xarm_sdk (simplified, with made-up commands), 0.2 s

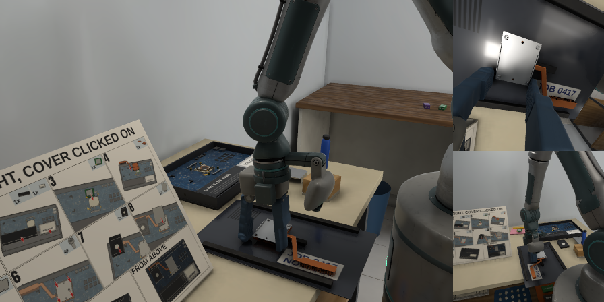R 347 179 23, -13 -1 -99, -99 -5 13, 62. Base. Camera 54 812 471, 51 -79 -35, -84 -54 -1
arm.set_servo_cartesian([346.7, 179.1, 22.6, 172.5, -0.1, -86.8])
arm.set_gripper_position(581)
base.move(0.0, 0.0, 0.0)

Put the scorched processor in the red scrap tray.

arm.set_servo_cartesian([346.8, 178.9, 38.4, 172.6, -0.1, -86.8])
